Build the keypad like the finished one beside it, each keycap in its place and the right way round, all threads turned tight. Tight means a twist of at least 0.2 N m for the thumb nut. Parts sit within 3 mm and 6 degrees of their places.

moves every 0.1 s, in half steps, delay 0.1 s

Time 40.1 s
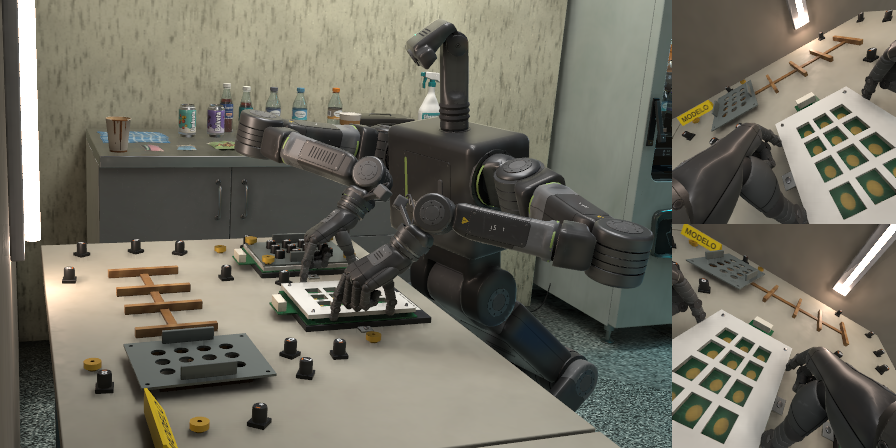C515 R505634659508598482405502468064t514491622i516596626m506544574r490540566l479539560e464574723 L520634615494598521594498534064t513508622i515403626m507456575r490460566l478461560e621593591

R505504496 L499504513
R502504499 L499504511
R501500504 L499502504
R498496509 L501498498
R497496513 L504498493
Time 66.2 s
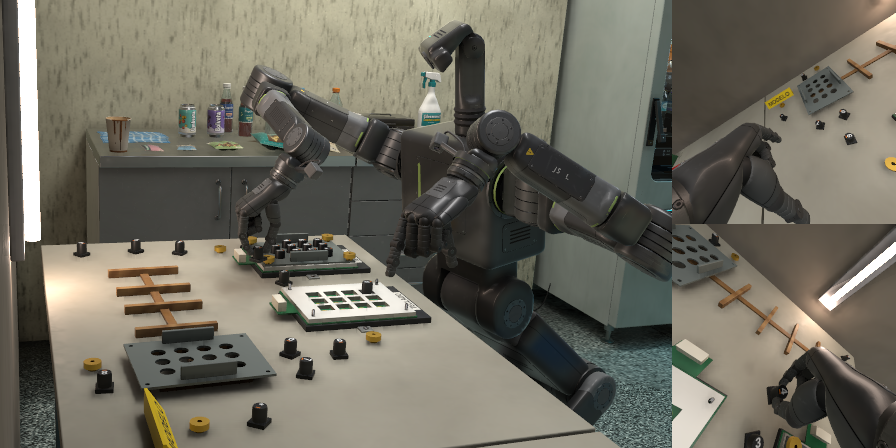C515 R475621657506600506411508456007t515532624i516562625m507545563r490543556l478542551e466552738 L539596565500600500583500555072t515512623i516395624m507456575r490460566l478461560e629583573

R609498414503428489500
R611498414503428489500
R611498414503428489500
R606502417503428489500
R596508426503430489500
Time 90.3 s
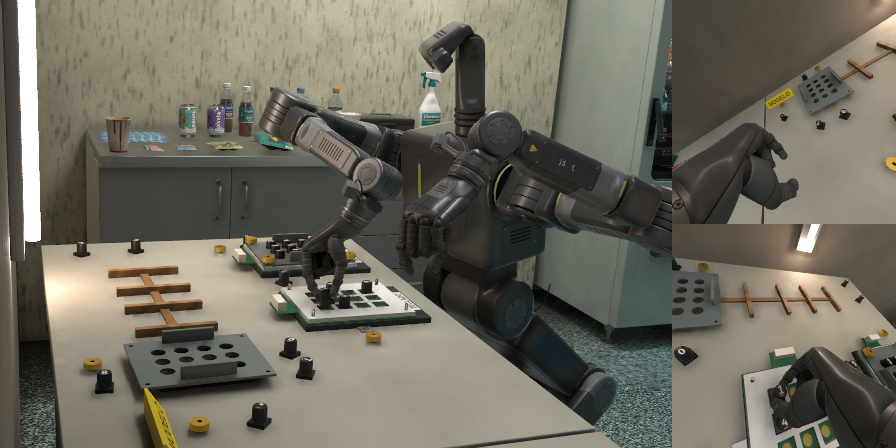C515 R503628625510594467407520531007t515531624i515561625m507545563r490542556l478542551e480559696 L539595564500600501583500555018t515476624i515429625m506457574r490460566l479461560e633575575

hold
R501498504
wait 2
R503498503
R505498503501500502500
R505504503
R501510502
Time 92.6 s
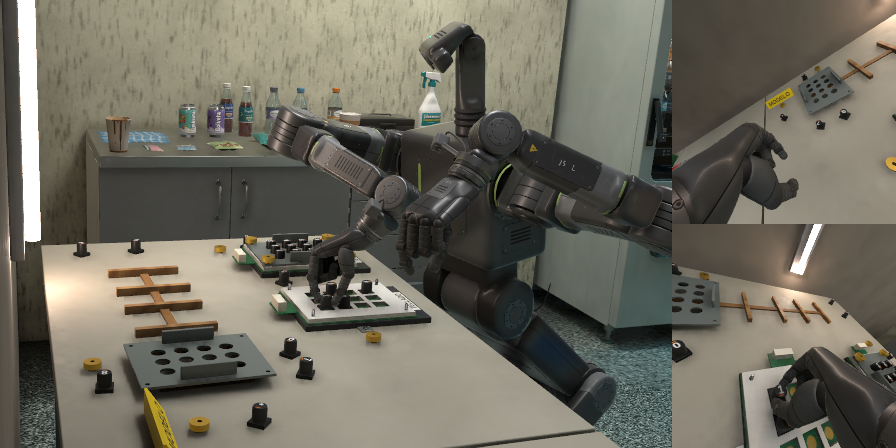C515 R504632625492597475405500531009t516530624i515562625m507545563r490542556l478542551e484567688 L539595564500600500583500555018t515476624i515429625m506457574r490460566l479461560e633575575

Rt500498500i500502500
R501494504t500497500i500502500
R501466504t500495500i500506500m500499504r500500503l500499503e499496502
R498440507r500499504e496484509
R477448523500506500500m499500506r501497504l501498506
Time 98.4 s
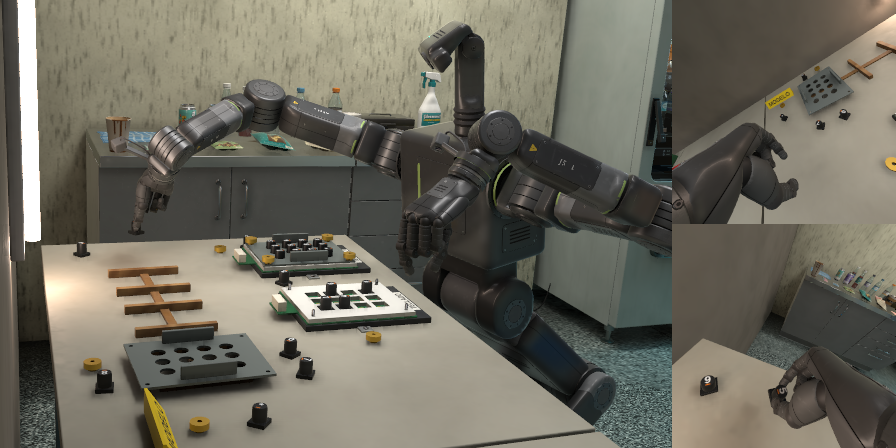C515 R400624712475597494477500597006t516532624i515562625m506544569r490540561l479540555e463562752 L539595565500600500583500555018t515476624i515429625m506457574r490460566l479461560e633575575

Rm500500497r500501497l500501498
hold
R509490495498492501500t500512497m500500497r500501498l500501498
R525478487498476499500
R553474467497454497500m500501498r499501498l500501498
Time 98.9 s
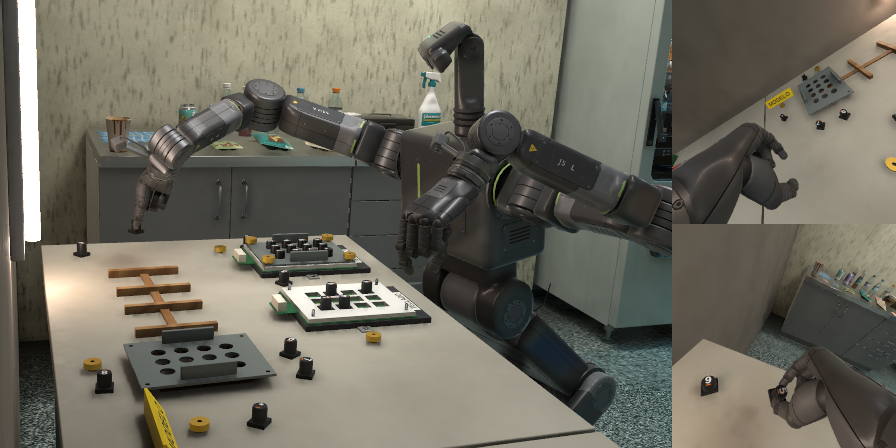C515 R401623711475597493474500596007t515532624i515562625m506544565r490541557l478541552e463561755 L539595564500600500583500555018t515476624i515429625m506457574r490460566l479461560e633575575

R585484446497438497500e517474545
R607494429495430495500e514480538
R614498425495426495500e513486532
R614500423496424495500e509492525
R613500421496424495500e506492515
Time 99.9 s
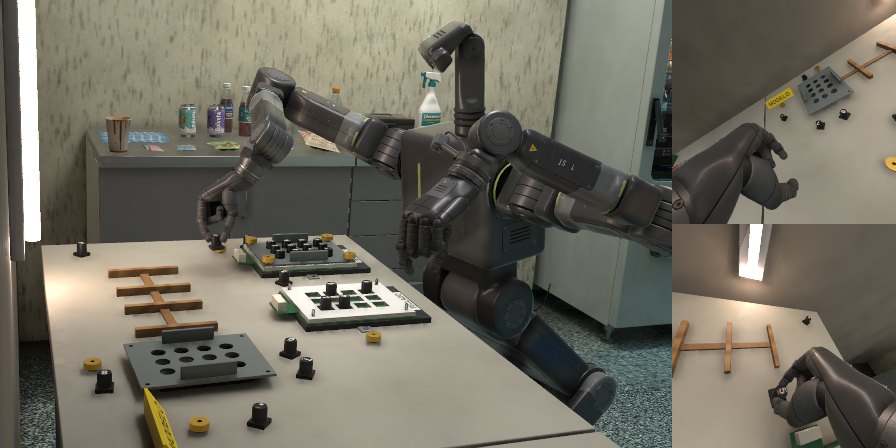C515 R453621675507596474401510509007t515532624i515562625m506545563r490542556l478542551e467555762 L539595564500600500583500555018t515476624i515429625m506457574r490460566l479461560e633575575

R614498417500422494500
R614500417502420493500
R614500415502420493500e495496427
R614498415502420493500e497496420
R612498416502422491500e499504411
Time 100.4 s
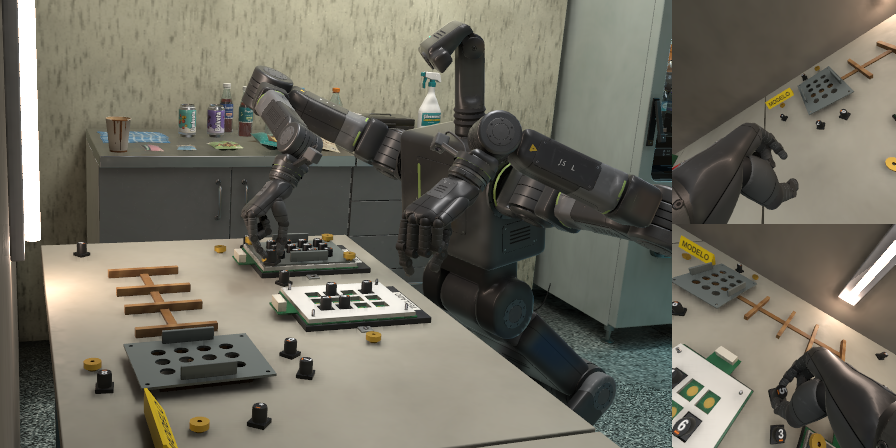C515 R482621655526596487418515445007t515532624i515562625m506545563r490542556l478542551e465553746 L539595564500600500583500555018t515476624i515429625m506457574r490460566l479461560e633575575

R610500418502422491500e500510409
R605504422502420493500e502522402
R585518438500436494500
R553538461501466496500
R524542483
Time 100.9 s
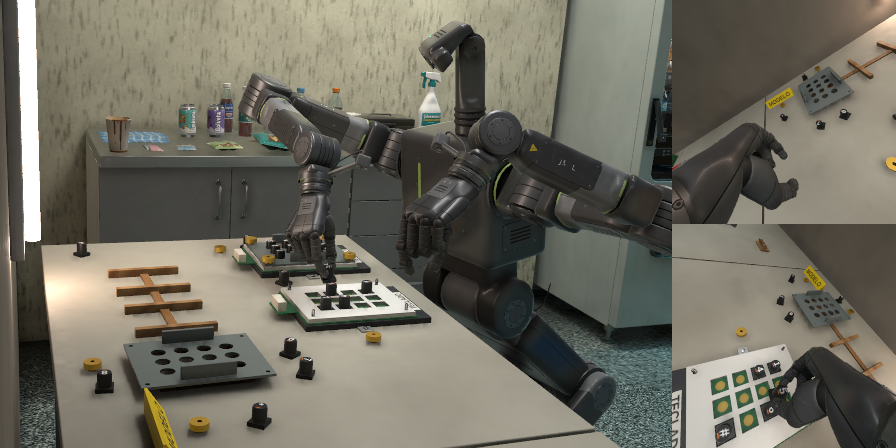C515 R507623637532594508466520408007t515532624i515562625m506545563r490542556l478542551e466559725 L539595564500600501583500555018t515476624i515429625m506457574r490460566l479461560e633575575

R507524496
hold
R501498502
R501498502498500501500
hold
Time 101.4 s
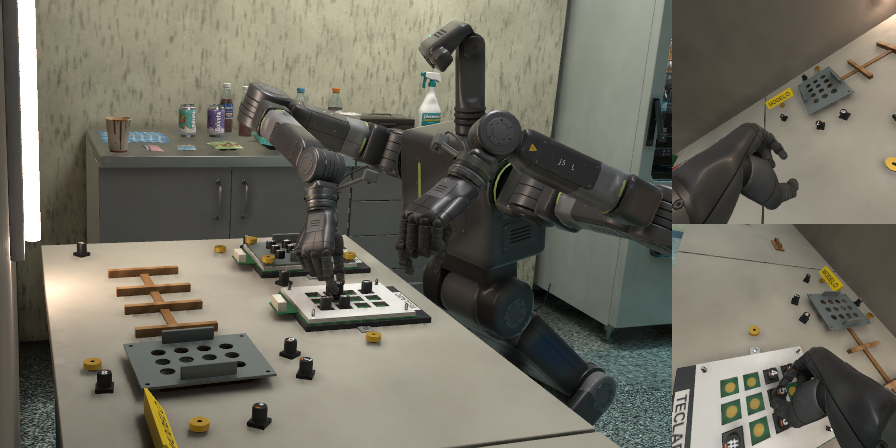C515 R509628635533594509467520408007t515532624i515562625m506545563r490542556l478542551e466560723 L539595564500600500584500555018t515476624i515429625m506457574r490460566l479461560e633575575

hold
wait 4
R499498504
R499504504
R499510504t502512496m500500499r500501500
R500510500
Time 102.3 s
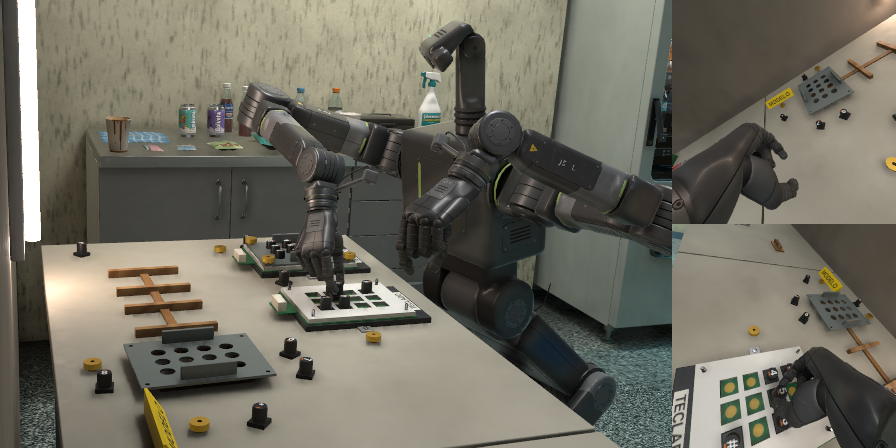C515 R509629636532594508467520408007t515532624i515562625m506545563r490542556l478542551e465561723 L539595564500600500583500555018t515476624i515429625m506457574r490460566l479461560e633575575

R499504496
R499502498492500502500
R502504506485500506500
R504508514476500511500
R506506515473500514500
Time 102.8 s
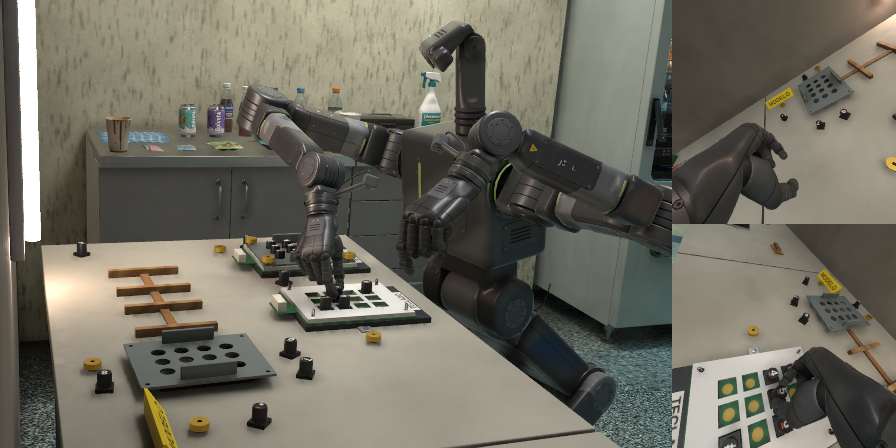C515 R509631635530595502466513407007t516531624i515562624m506545562r490543556l478542551e465562725 L539595564500600500583500555018t515476624i515429625m506457574r490460566l479461560e633575575

R505502511480500510500e495502518
Re498500507
hold
hold
hold
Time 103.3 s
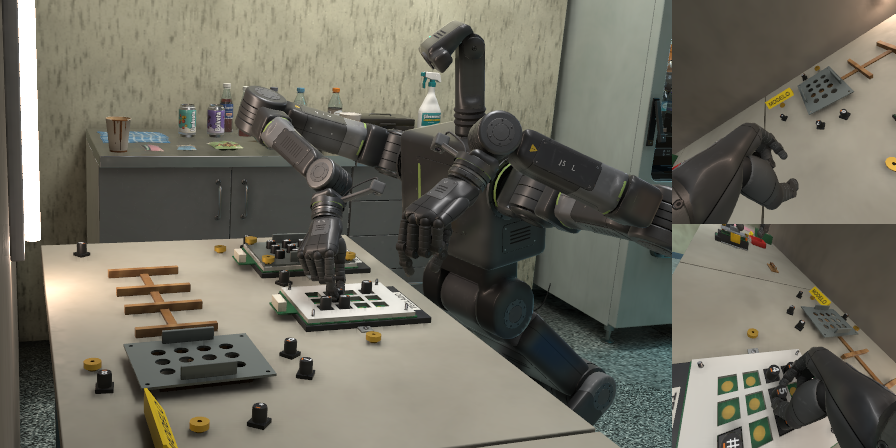C515 R509632636525597492466501406007t516531624i515562624m506545562r490543556l478542551e464563728 L539596564500600501583500555018t515476624i515429625m506457574r490460566l479461560e633575575

hold
R501498504
hold
R499498504
hold
hold
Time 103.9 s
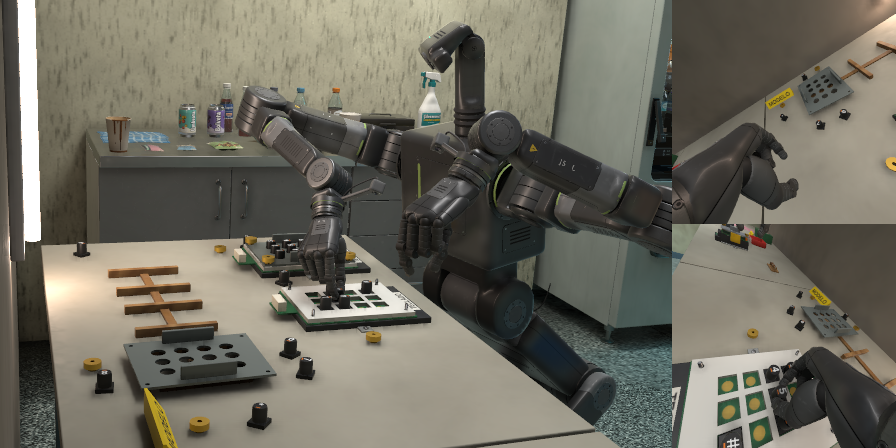C515 R509632636525597492466501406007t516531624i515562624m506545562r490543556l478542551e464563728 L539595564500600500583500555018t515476624i515429625m506457574r490460566l479461560e633575575

hold
Rt500506499i501494499
R501500504t501500500i500499500
Rt500499500i500501500
Rt500498500i500501500
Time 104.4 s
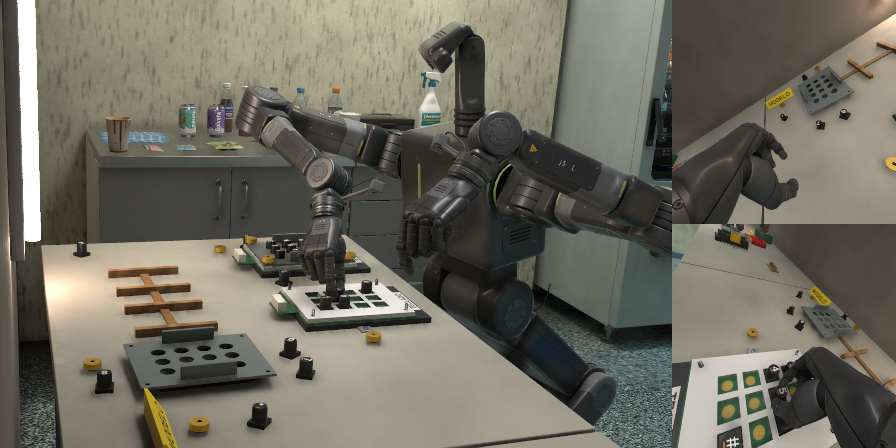C515 R509632637525597492466501406009t516530624i515563625m506545562r490543556l478542551e464563728 L539595564500600500583500555018t515476624i515429625m506457574r490460566l479461560e633575575

Rt500498500i500502500
R501494502t500497500i500502500
R501466502t500497500i500503500
R497440503t500497500i500503500m500499503r500499502l500499501
R473448516501506502500t500497500i500503500m500499507r500497503l501497503
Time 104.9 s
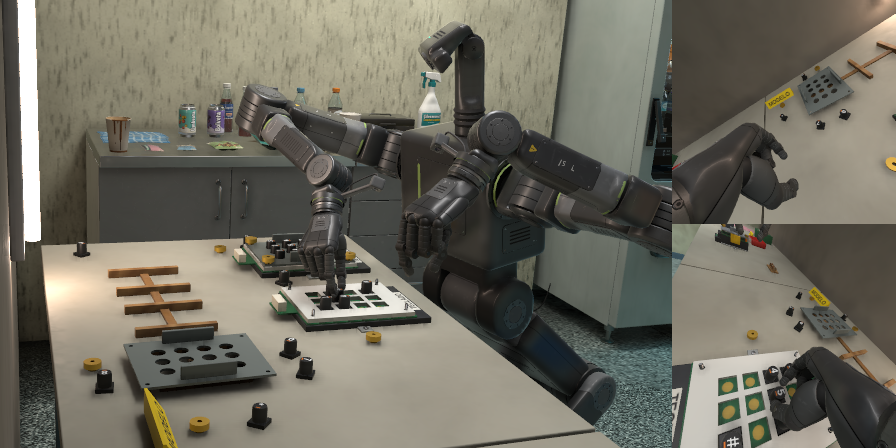C515 R509626637525597492466501406015t516526624i515567625m506545563r490542556l478542551e464560729 L539595564500600501583500555018t515476624i515429625m506457574r490460566l479461560e633575575

R442476530502514501500i500503500m500499509r500498506l500499504e499484548
R409496548505522503500r500499504l500499503e494496568
R387498556505528503500t499499500m500500502r500500503l500501504e495500580
R378496560505530505500m500500502r500500502l501499504e497504582
R376496561505530505500m500500502r500500502l501499504e502506574
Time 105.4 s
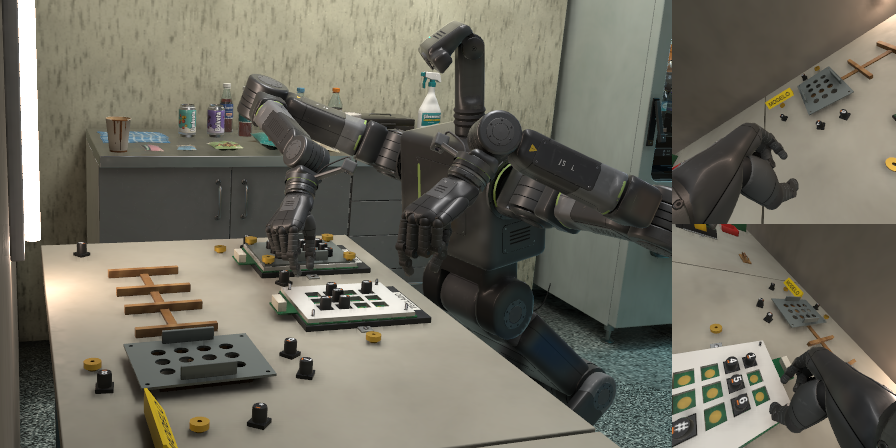C515 R486624647521597491449503414018t515524624i515570625m506543571r490540562l478540557e464558746 L539595564500600500583500555018t515476624i515429625m506457574r490460566l479461560e633575575

R376496561506530507500r500500502e505502571
R376498563506532507500m500500502r500500502
R374498563506532507500r500500502
R374498561505530505500
R376498561507530504500
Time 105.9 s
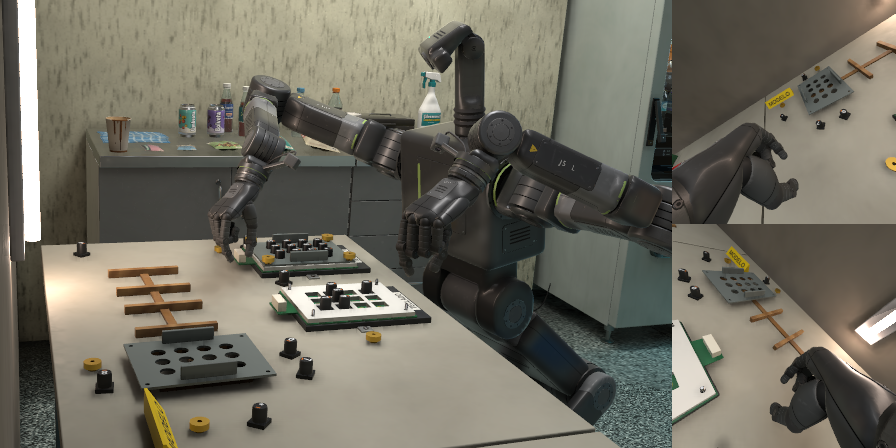C515 R455623662514599491428504431018t515524624i515570625m507543574r490540565l479539559e465561762 L539595564500600501583500555018t515476624i515429625m506457574r490460566l479461560e633575575

R376498561507532504500e506504529
R376498561506532507500e505500519
R376496561506530507500
R378498560506530507500
R376498561505532505500
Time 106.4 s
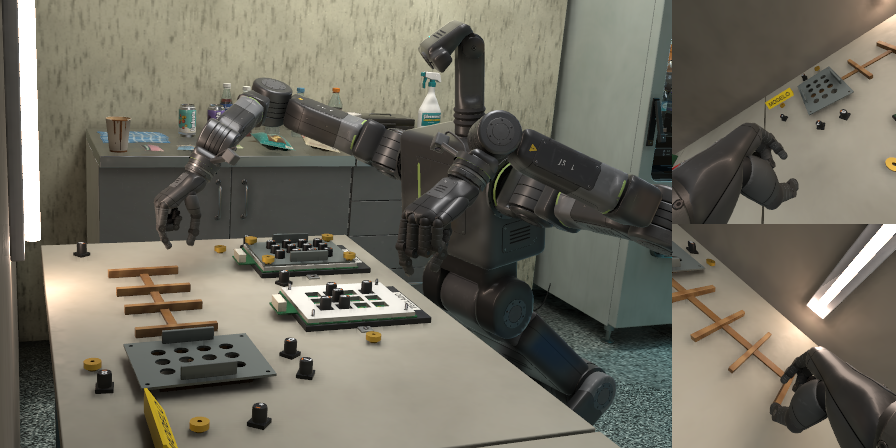C515 R423623677508599493412504453018t515524624i515570625m507543574r490540566l479539559e466562767 L539595564500600500583500555018t515476624i515429625m506457574r490460566l479461560e633575575

R376498561506532507500
R376498561506530507500
R377496558506530507500e491504467
R377496558506532507500
R377500558508534506500
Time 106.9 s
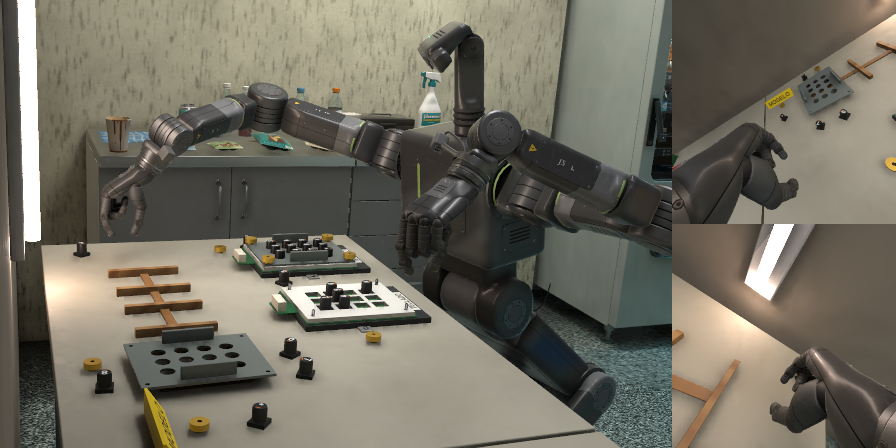C515 R391623692503600497402502478018t515524624i515570625m507543574r490540566l479539559e463565761 L539595565500600500583500555018t515476624i515429625m506457574r490460566l479461560e633575575

R384508554506532507500
R417526537504522505500
R456540520
R483532507
R497512503501500502500
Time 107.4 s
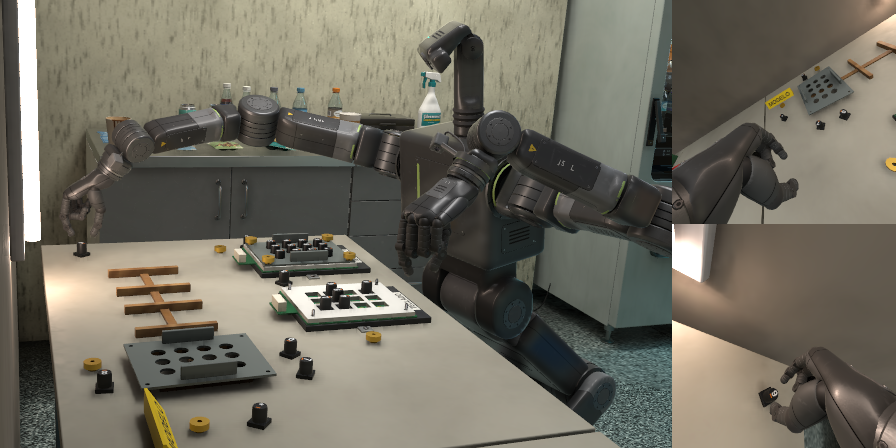C515 R373630701501600500400501494018t515524624i515570625m507543574r490540566l479539559e460572750 L539595564500600500583500555018t515476624i515429625m506457574r490460566l479461560e633575575

hold
hold
hold
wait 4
R501498502
R501502502t500502500i500499500
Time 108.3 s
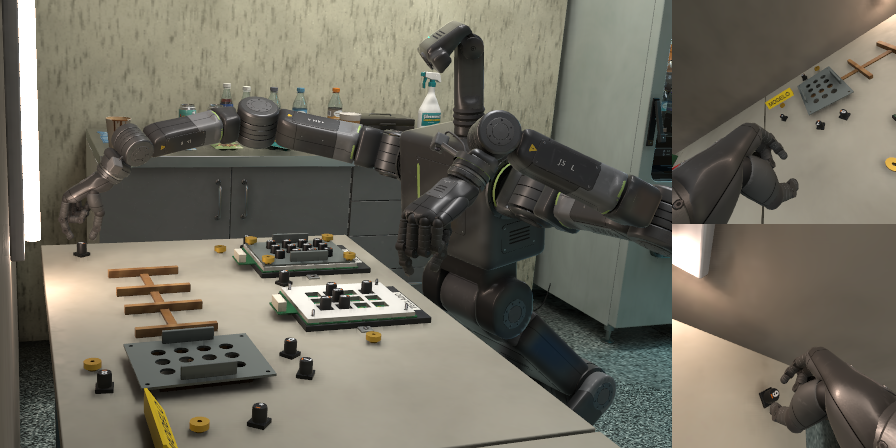C515 R373630701500600500400500494018t515524624i515570625m507543574r490540566l479539559e460572750 L539595565500600500583500555018t515476624i515429625m506457574r490460566l479461560e633575575

R502520501t500507500i500493500
R502536499t500501500i500499500
R502530501t500505499i500495499m500500499r500500499l500500499
Rt500502500i500497500m500501500r500500501l501500500
hold
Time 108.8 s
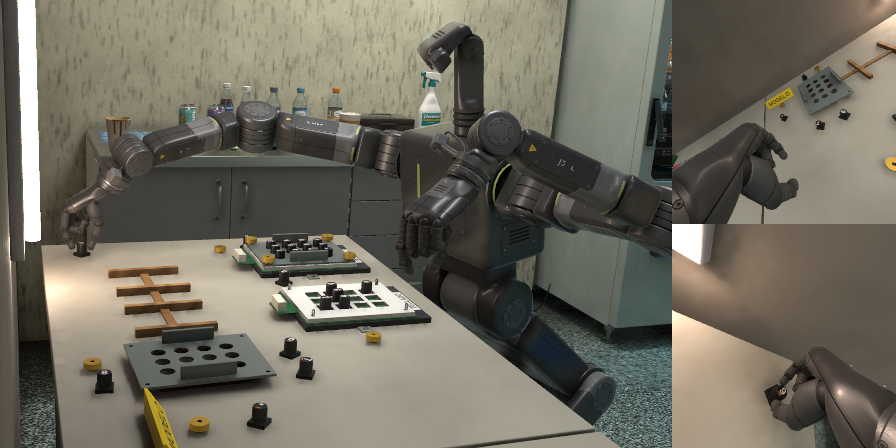C515 R373636701500600500400500494010t515529624i516565625m507543574r490540565l479539559e460574750 L539595564500600500583500555018t515476624i515429625m506457574r490460566l479461560e633575575

Rt500502501i500498501r500500501l500500501
Rt500503500i500496500
R501494502t501500500i500499500
R501476502t501505498i501494498m500500499r500500499l500500499
R502454499t501511497i502489496m500500497r500500497l501500497
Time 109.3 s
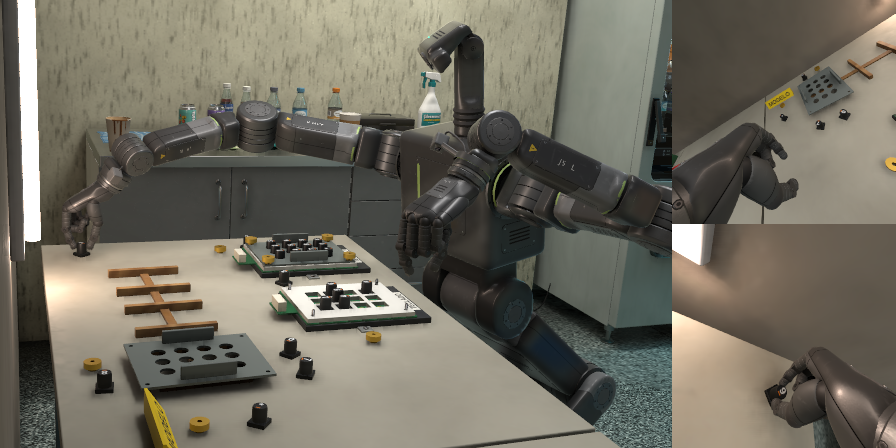C515 R373634701500600500400500494009t516530624i516563625m507544574r490540566l478539560e460574750 L539595565500600500583500555018t515476624i515429625m506457574r490460566l479461560e633575575

R502440501t501514496i502487496
R502446501m500500497r500500497l501501497
R501464502m500500497r500500497l501501497
Rm500500497r500500497
Rm500500497r500500497l500500498
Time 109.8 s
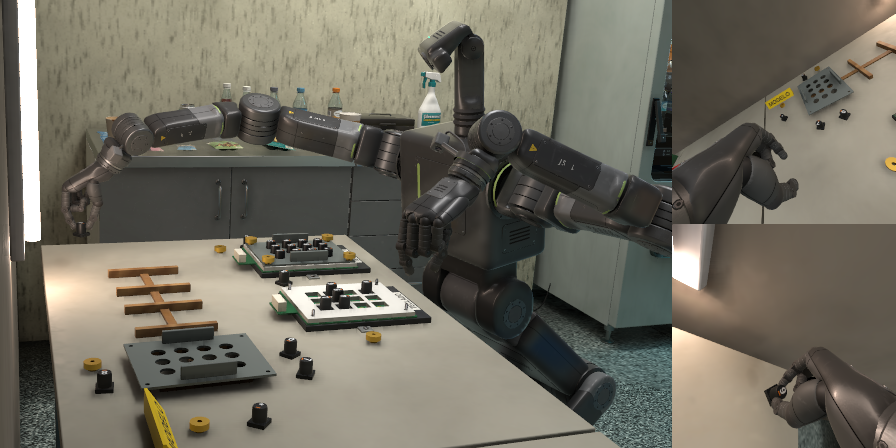C515 R373624701500600500400500494007t515531624i516562625m507544569r490540561l479540555e461570750 L539595565500600500583500555018t515476624i515429625m506457574r490460566l479461560e633575575

Rm500500497r500500497l500500498
hold
Rm500500497r500501498l500501498
hold
R502496501m500500497r500501498
hold
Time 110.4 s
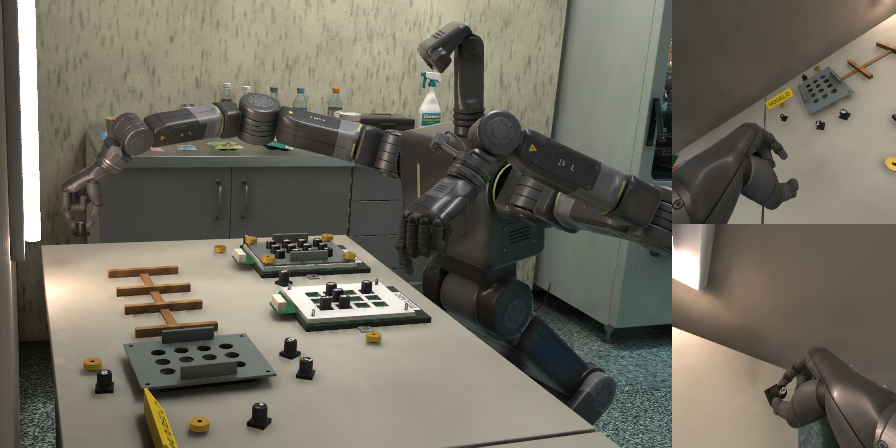C515 R373624701500600500400500494007t515531624i516562625m507544564r490541557l479541552e461570750 L539595565500600500583500555018t515476624i515429625m506457574r490460566l479461560e633575575

Rm500501498r500501499l500501499
R502498501
hold
Rr499502499
R514490496500498500500
R534478489498490499500
R568474477498484499500e511468547
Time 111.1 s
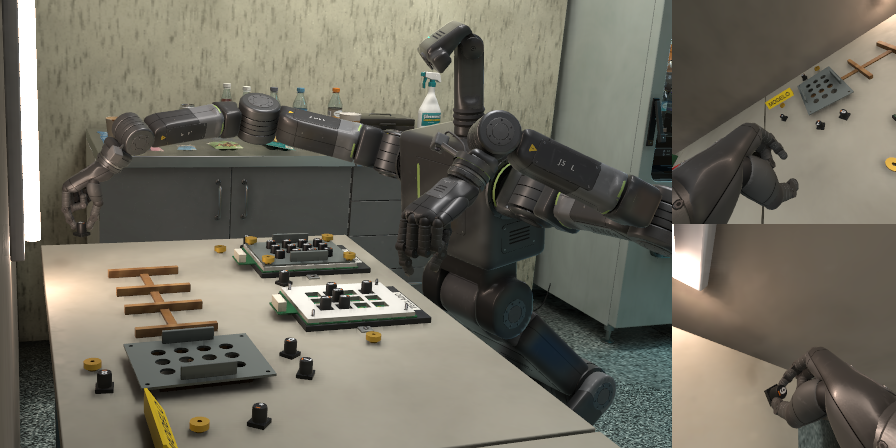C515 R374623700500600500400500493007t515531624i516562625m507545562r490543556l478542551e461568752 L539595564500600500583500555018t515476624i515429625m506457574r490460566l479461560e633575575

R603484466497480497500e518468559
R625494457497478497500e519476563
R634500453495476495500e516482552
R636498450495474495500
R636500450495474495500
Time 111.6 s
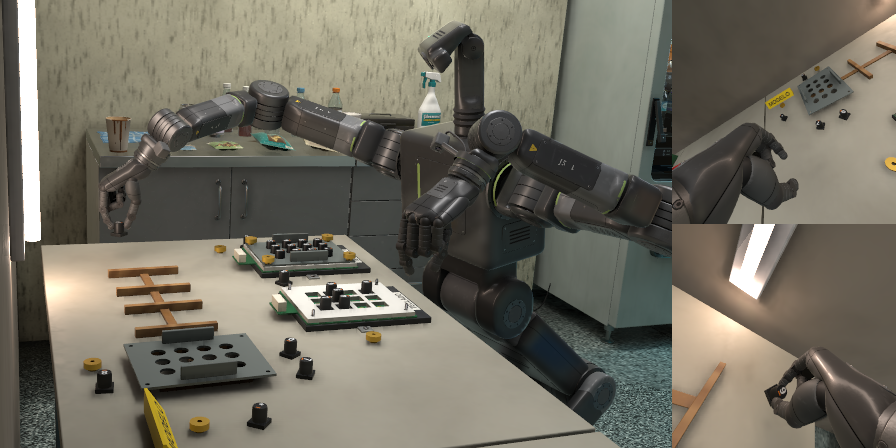C515 R401621690502600497403501475007t515531624i516562625m507545562r490543556l478542551e466562766 L539595565500600500583500555018t515476624i515429625m506457574r490460566l479461560e633575575

R636498450496476495500
R634498451496476495500
R634498451496476495500
R634500453495476495500e502488493
R636500452495474495500e502480485
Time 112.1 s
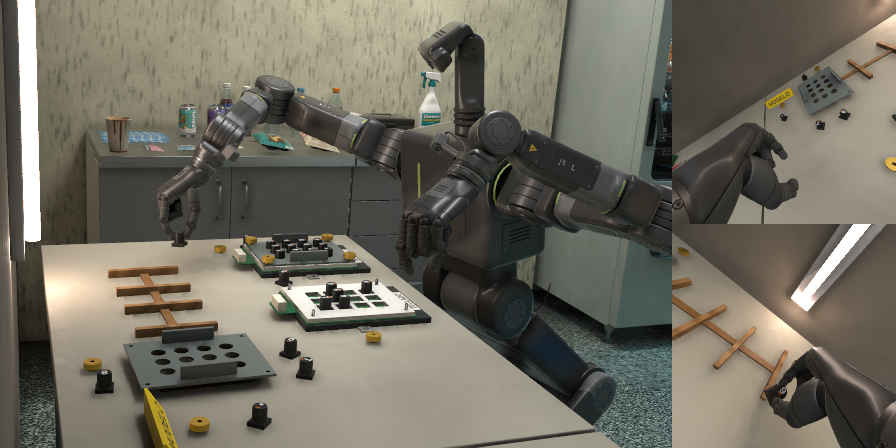C515 R435621678506600494411503455007t515531624i516562625m507545562r490543556l478542551e467560769 L539595564500600500583500555018t515476624i515429625m506457574r490460566l479461560e633575575

R636498450495474495500
R632498452496476495500
R632498452496476495500
R634498453496476495500
R634498453495476495500e497476435
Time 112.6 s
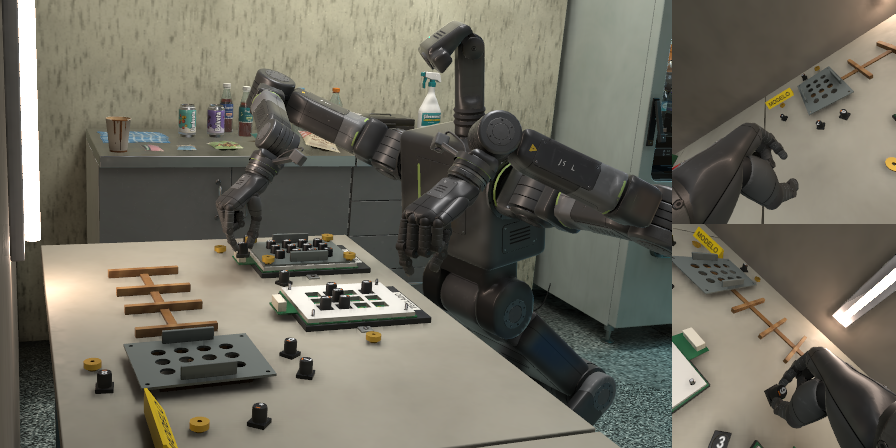C515 R468621665511599492422503437007t515531624i516562625m507545562r490543556l478542551e466555759 L539595564500600500583500555018t515476624i515429625m506457574r490460566l479461560e633575575

R632500453495476495500e500474423
R632498452495474495500
R632500453496474495500
R630504454495474495500
R610518462495478495500e510498408
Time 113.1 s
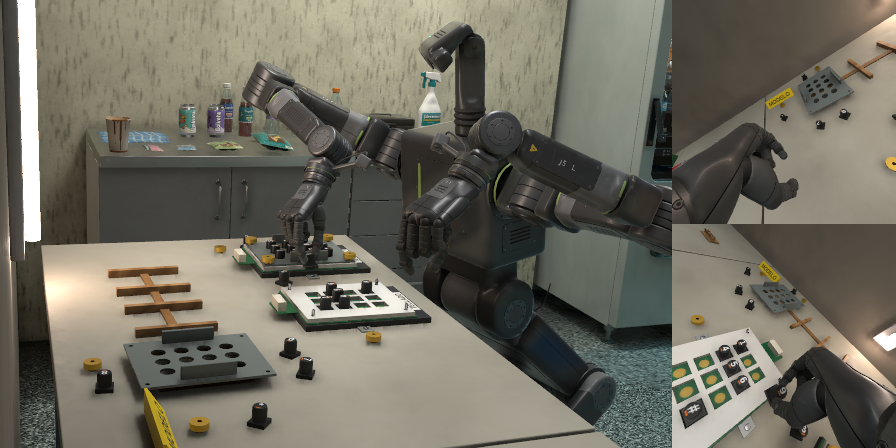C515 R502621653516598492438503422007t515531624i516562625m507545562r490543556l478542551e467550737 L539595564500600500583500555018t515476624i515429625m506457574r490460566l479461560e633575575

R568538477497488497500
R531540492
R508524500
hold
hold
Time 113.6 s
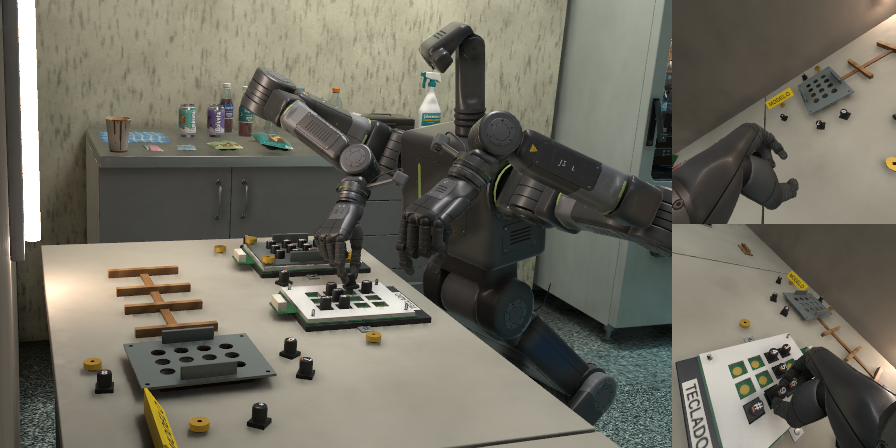C515 R515628648518598492444503417007t515531624i516562625m507545562r490543556l478542551e467553726 L539595564500600500583500555018t515476624i515429625m506457574r490460566l479461560e633575575

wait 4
R501498504
hold
hold
R501498502
hold
hold
hold
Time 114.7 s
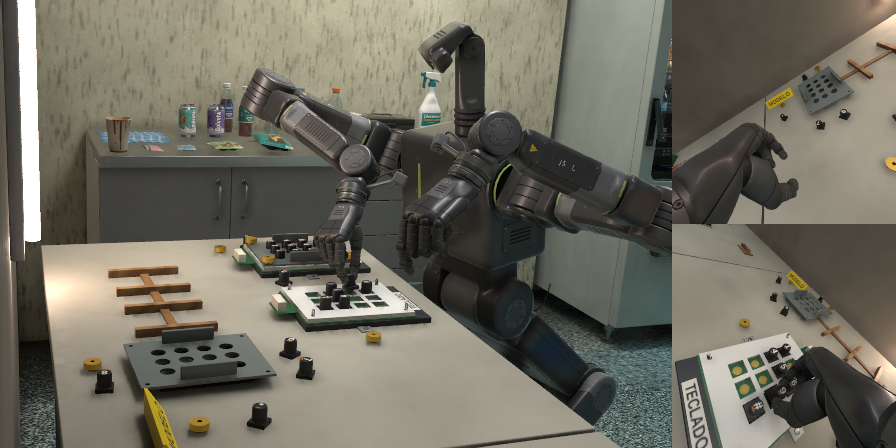C515 R514628648518598491444503417007t515531624i516562625m507545562r490543556l478542551e467553726 L539595564500600500583500555018t515476624i515429625m506457574r490460566l479461560e633575575

hold
R499498502
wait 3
R499506504
R497512505
R495510505
R495502505501502502500
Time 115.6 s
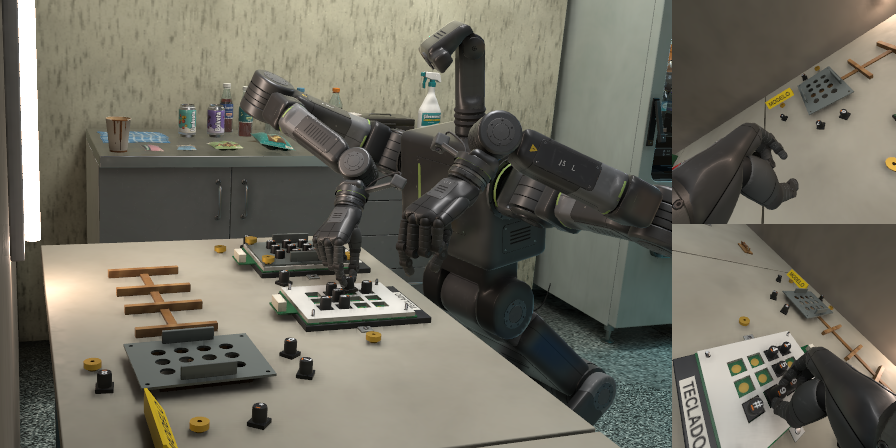C515 R514630648518598492444503417007t515531624i516562625m507545562r490543556l478542551e467555727 L539595564500600500583500555018t515476624i515429625m506457574r490460566l479461560e633575575

R499502502502502508500
R504504501507500517500
R510506497511500524500
R512504497514500527500
R510502497510500520500
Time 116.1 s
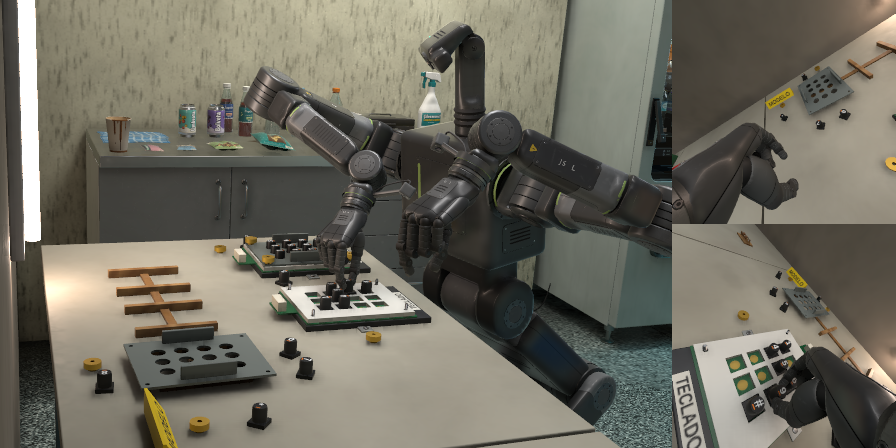C515 R514631648503600498443500418007t515531624i516562625m507545562r490543556l478542551e472551717 L539595564500600500583500555018t515476624i515429625m506457574r490460566l479461560e633575575

hold
hold
hold
hold
R501500502t501507498i500494498 L477512508500528500500
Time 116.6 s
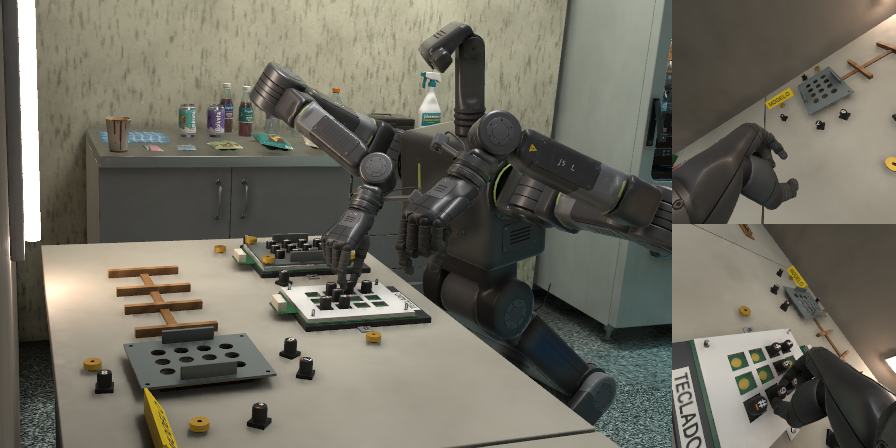C515 R515631648500600500443500418007t515531624i516562625m507545562r490543556l478542551e473549714 L539595565500600500584500555018t515476624i515429625m506457574r490460566l479461560e633575575

R501502502t499500500i500499500 L451528518500558500500
Rt500499500i500501500 L421546528499590498500e455488487
Rt500498500i500501500 L404554535500608500500
Rt500498500i500502500 L394556537501618502500
R501494502t500498500i500503500 L393558540501622502500
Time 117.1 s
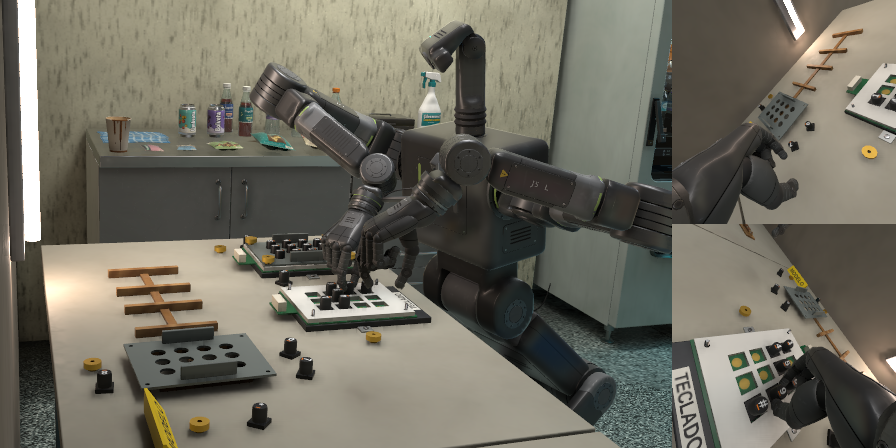C515 R515632648499600500443500418011t515529624i515564625m507545562r490543556l478542551e473550714 L520607571501600501599499484018t515476624i515429625m506457574r490460566l479461560e618573571

R501466502t500495500i500506500m500499504r500499504l500499503 L393558540499622502500
R499438504m500498507 L397558539499620502500e321520505
R488434516500502500500m500499508r500498507l501498506 L408552535501614502500e321522526
R475448530500506500500m499500507l500499503 L422546532501606502500e324522546
R450460551500508500500r500501503l500500503 L442552524499576502500e367526545
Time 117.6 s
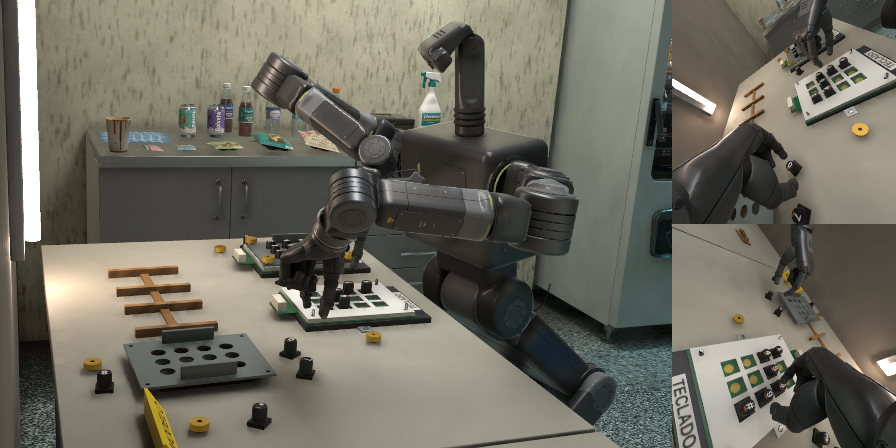C515 R512621650499600500442500419018t515524624i515570625m507544571r490541563l478540556e474543722 L496621579501600500539500408018t515476624i515429625m506457574r490460566l479461560e575578574

R424464571500512500500r500500502l500500502 L461560517499536502500e425530531
R408466587500514500500m500500502r500500502 L483550507e472524512
R404466588500514500500r500499502
R403468591500512500500l501500501e500528658
R401468593500512500500r500499501e513538652
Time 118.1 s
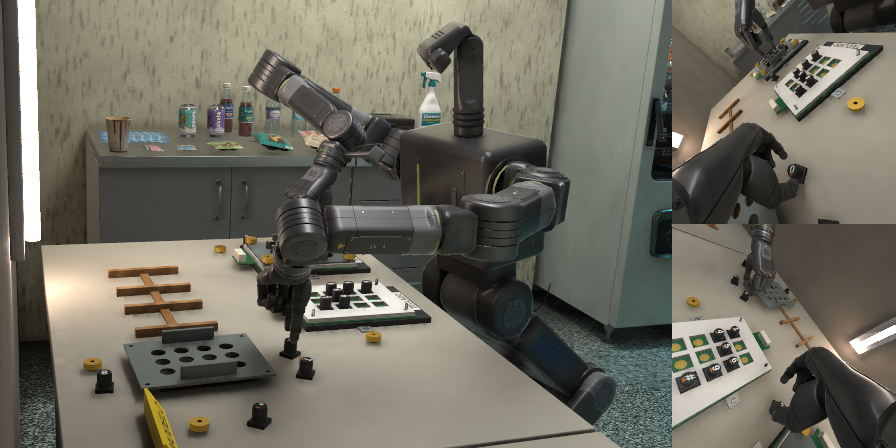C515 R490613670500600499433500425018t515524624i516570625m506544574r490541565l478540559e470546757 L490630581500600500524500403018t515476624i515429625m506457574r490460566l479461560e566582578

R402466595500514500500e523546645
R403466593500514500500l500499501e528556627
R403466591502514499500e533556613
R403468591502514501500e536554594
R403468591502514501500
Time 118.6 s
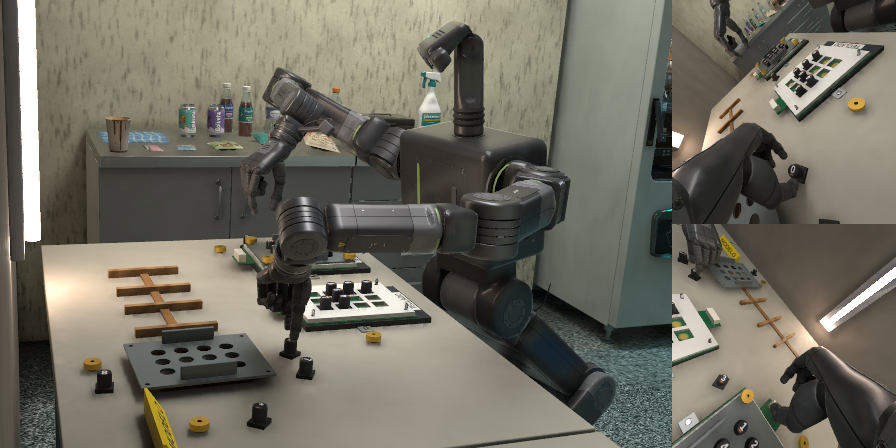C515 R465605693501600499425500434018t515524624i516570625m506544574r490540566l478539560e477559789 L490630581500600500524500403018t515476624i515429625m506457574r490460566l479461560e566582578

R404466590501514502500
R404466590500514500500
R408466587500514500500
R419470576501512502500
R437476559502508501500
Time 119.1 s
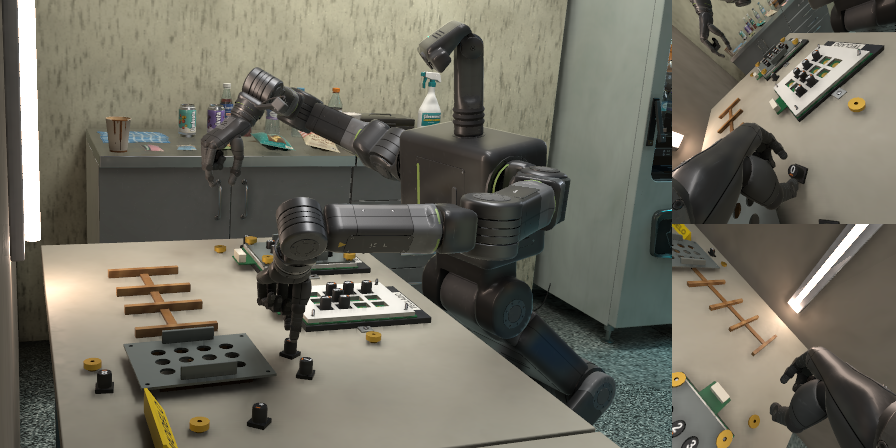C515 R442597715501600499418500443018t515524624i516570625m506544574r490540566l478539560e484571802 L490630581500600500524500403018t515476624i515429625m506457574r490460566l479461560e566582578

R464486535502504501500
R487492514
R501496502
hold
hold
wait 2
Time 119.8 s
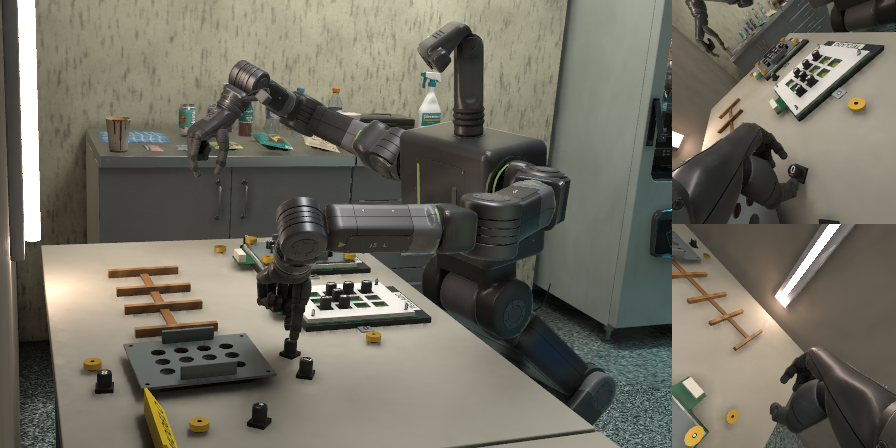C515 R436596720500600500417500444018t515524624i516570625m506544574r490540566l478539560e485572803 L490630581500600500524500403018t515476624i515429625m506457574r490460566l479461560e566582578

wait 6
R503496497
R505496496
hold
hold
hold
L502510499500502500500t500498500i500502500
L502522499t500493500i500507500
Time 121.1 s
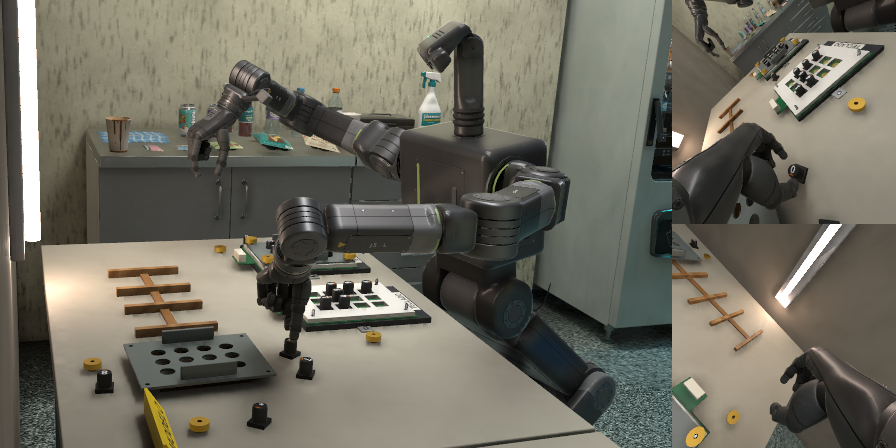C515 R437595719500600500417500444018t515524624i516570625m506544574r490540566l478539560e485572802 L490630581500600500524500403018t515476624i515429625m506457574r490460566l479461560e565582578

L504530501t500500501i500501500
L504524499501500502500t500495499i500505499m500500499r500499499l500500499
L504514499t500498500i500503500m500500501r500499500l501500500
Lt500496500
Li500502501r500500501
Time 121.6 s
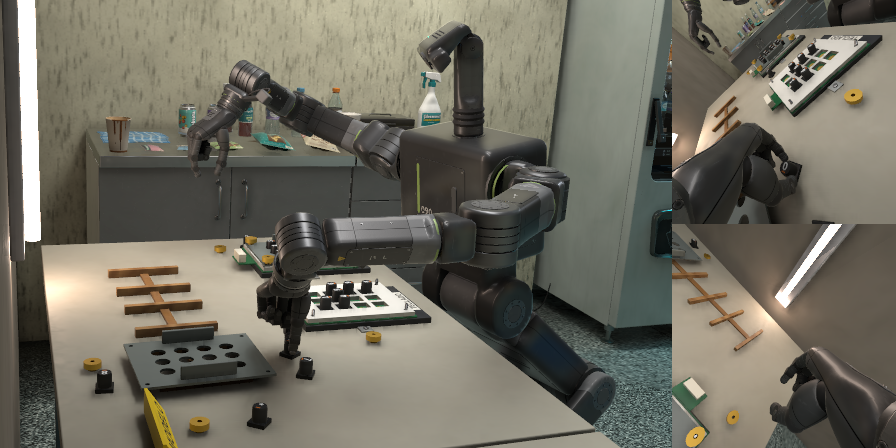C515 R437595719500600500417500444018t515524624i516570625m506544574r490540566l478539560e485572803 L490636581500600500523500403010t515471624i516435625m506457574r490459566l479461559e566585578

L502494501t500497500i500504500
L502474501t500499500i500502500
L502454499t500494498i501507498m500500498r500500498l500500499
L502442499t501488496i502511496m500500497r500500497l500500497
L502446499t501487496i502512496m500500497
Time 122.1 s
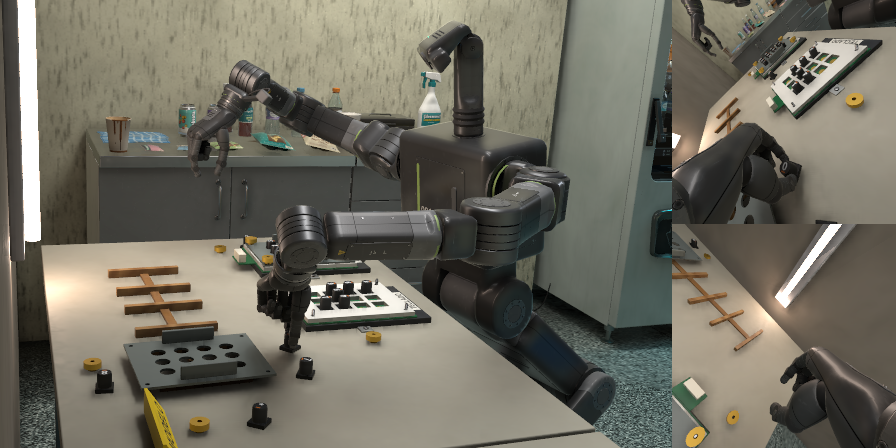C515 R437595719500600500417500444018t515524624i516570625m506544574r490540566l478539560e485572803 L490630581499600500523500403007t515469624i516437625m506457573r490460565l479461559e566582578

L502464501t501486496i501513496m500500497r500500497l501500497
Li501513496m500500497r500500497l501499497
Lm500500497
Lm500500497r500500497l500500498
Lm500500497l500500498
